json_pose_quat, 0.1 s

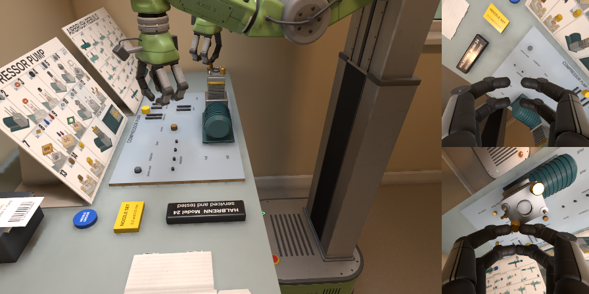R 394 -65 1000, 11 -5 -99, 45 89 0, 10, tips 19 -13 131, 18 13 131, -18 6 130, -18 -6 130. L 490 238 1007, 0 0 -100, 65 -76 0, 15, tips 19 15 131, 18 -16 131, -18 -15 130, -18 15 130. Base. Camera 390 846 1278, -4 -83 -55, -100 5 0
{"right": {"position": [0.394, -0.065, 1.000], "rotation": [0.058, 0.234, 0.970, -0.014], "gripper": 0.010, "thumb": [0.019, -0.013, 0.131], "index": [0.018, 0.013, 0.131], "middle": [-0.018, 0.006, 0.130], "ring": [-0.018, -0.006, 0.130]}, "left": {"position": [0.490, 0.238, 1.007], "rotation": [0.000, -0.939, -0.345, -0.001], "gripper": 0.015, "thumb": [0.019, 0.015, 0.131], "index": [0.018, -0.016, 0.131], "middle": [-0.018, -0.015, 0.130], "ring": [-0.018, 0.015, 0.130]}, "base": [0.000, 0.000, 0.000]}

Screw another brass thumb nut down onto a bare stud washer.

{"right": {"position": [0.388, -0.071, 1.000], "rotation": [0.053, 0.469, 0.881, -0.029], "gripper": 0.000, "thumb": [0.019, -0.006, 0.127], "index": [0.018, 0.002, 0.125], "middle": [-0.018, -0.001, 0.125], "ring": [-0.018, 0.001, 0.126]}, "left": {"rotation": [0.000, -0.939, -0.345, 0.000]}}
